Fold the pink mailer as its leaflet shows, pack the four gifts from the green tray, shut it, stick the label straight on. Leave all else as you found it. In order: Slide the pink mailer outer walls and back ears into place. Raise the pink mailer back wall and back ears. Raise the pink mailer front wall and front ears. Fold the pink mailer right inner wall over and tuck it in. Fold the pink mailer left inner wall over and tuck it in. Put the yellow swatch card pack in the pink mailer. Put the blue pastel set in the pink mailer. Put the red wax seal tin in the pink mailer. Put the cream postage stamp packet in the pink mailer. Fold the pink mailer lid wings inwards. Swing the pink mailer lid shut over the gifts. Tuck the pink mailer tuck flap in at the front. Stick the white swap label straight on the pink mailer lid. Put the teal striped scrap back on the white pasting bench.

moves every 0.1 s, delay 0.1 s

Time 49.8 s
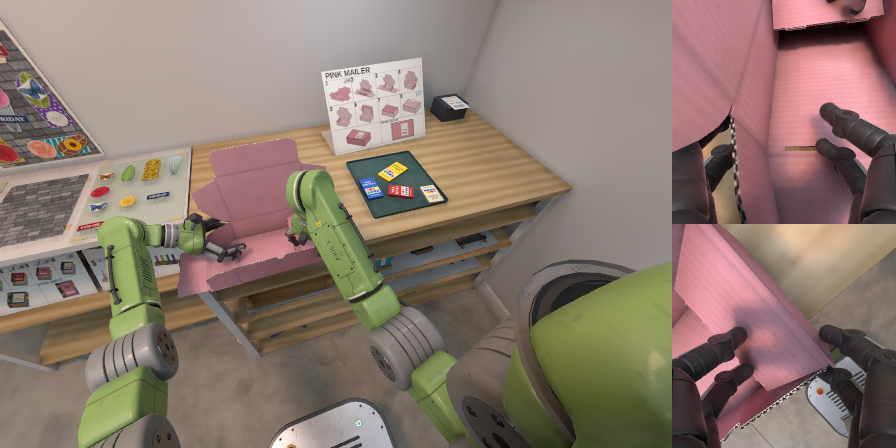C550 R484648354493597524593515465061t519461646i518538646m482534647r482463647e527616279 L428654363577553536532517407060t518538646i518462647m482462646r482538646e419620274 E481550

R508502505505481496500m500501499r500501500e503511499 Li500506499e502504497
R502500513508483497500m500503500r500501500
R500499512506490498500m500504500
Rm500504501
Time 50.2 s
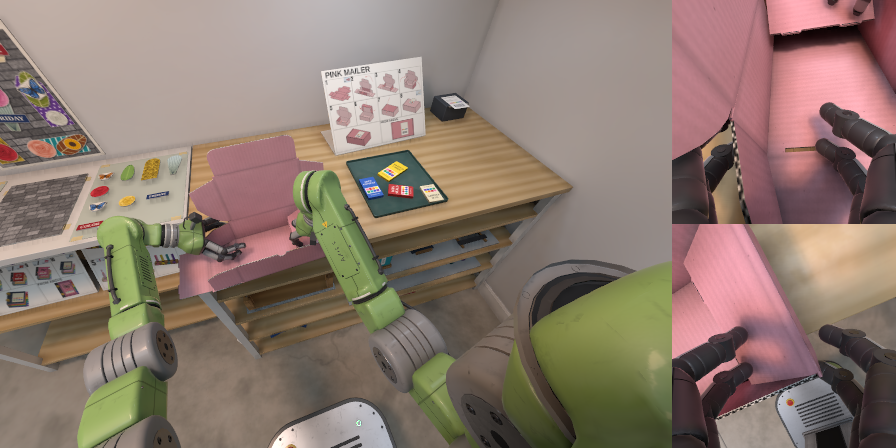C550 R486647357491595529599512492060t519462646i518538646m482535646r482462647e528617279 L428654364577552536533517407060t518538646i518462646m482462646r482539646e419619274 E481550

hold
hold
R494502518510484499500t500505500i500495500r500501500
R488503533520470497500 Lr500509501
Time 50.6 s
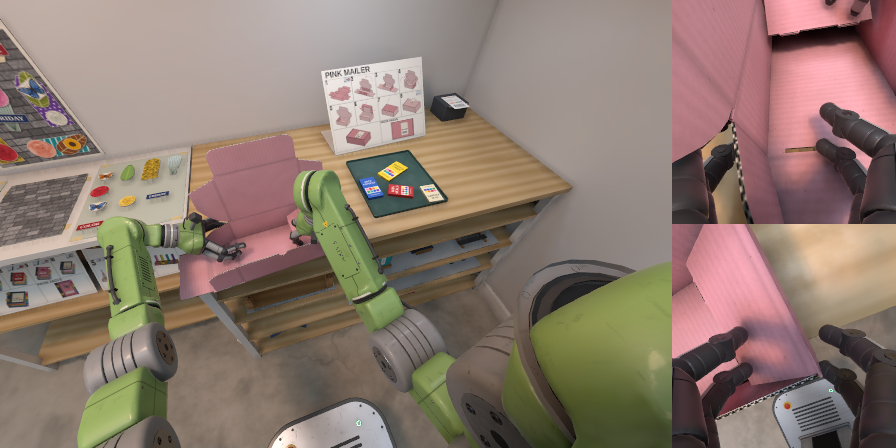C550 R486647358491595529599511493060t519462646i518538646m482539647r482462647e528618279 L429654364577552537533516407060t518538646i518462646m482462646r482539646e419619274 E481550

R488505534525470497500t500505500i500495500m500500499
R491506529526478498500t500505500i500495500r500501500
R494507523524488501500t500505500i500495500m500501500r500501500 Li500506500
R496508519522496505500t500505500i500495500r500501500
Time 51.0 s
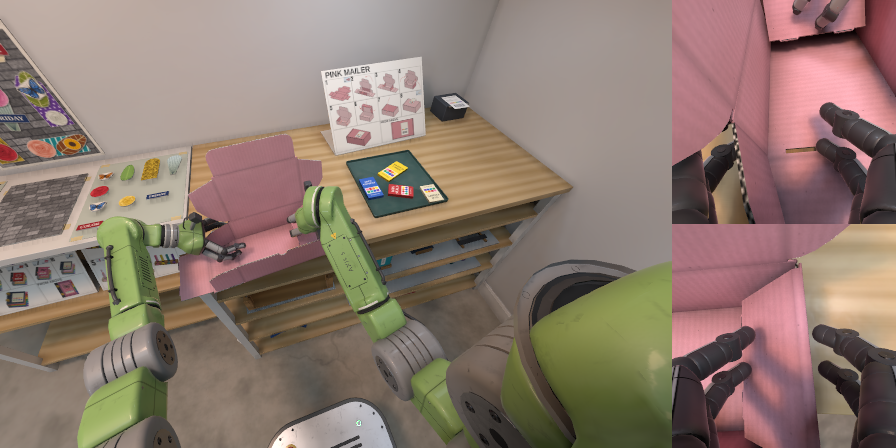C550 R480649373478580555593501536046t519469646i518532647m482540646r482460647e530625277 L428654363577552537533516407060t518538646i518462646m482462646r482539646e419619274 E481550

R498508515517499506500t500505500i500495500r500501500
R500508511512500505500t500505500i500495500r500501500 Lr500508502
R502507507t500505500i500495500r500501500
R503506504t500505500i500495500r500501500
